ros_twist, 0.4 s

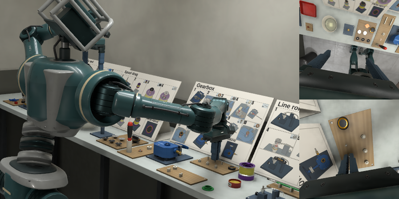R 561 -256 828, 1 0 -100, -100 -2 -1, 5. L 330 276 1131, 0 0 -100, 0 -100 0, 110. Base. Camera -811 -1435 1416, 64 74 -20, 76 -64 5

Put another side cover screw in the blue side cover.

right_twist: {linear: {x: -0.023, y: 0.035, z: 0.092}, angular: {x: 0.00, y: 0.00, z: 0.00}}
right_gripper: {position: 0.007}
left_twist: {linear: {x: 0.000, y: 0.000, z: 0.000}, angular: {x: 0.00, y: 0.00, z: 0.00}}
left_gripper: {position: 0.110}
cmd_vel: {linear: {x: 0.000, y: 0.000}, angular: {z: 0.000}}
